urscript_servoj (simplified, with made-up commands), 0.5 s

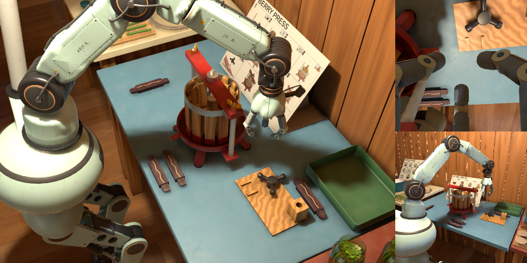R joints 31 31 83 5 59 91, 467 -290 209, 0 0 -100, -57 -82 0, 39, tips 0 -27 146, 24 14 146, -24 14 147. Torso joints 253. Base. Camera -53 -998 1136, 28 62 -73, 91 -42 -1
servoj([0.5497, 0.5362, 1.4432, 0.0959, 1.0365, 1.5803])
rq_move(184)
set_thumb([0.000, -0.027, 0.146])
set_index([0.024, 0.014, 0.146])
set_middle([-0.024, 0.014, 0.147])
set_torso([0.253])
set_base([0.000, 0.000, 0.0000])

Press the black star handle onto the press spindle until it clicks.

servoj([0.5807, 0.7765, 1.3708, 0.1164, 0.8638, 1.4324])
set_base([0.000, 0.000, -0.0003])
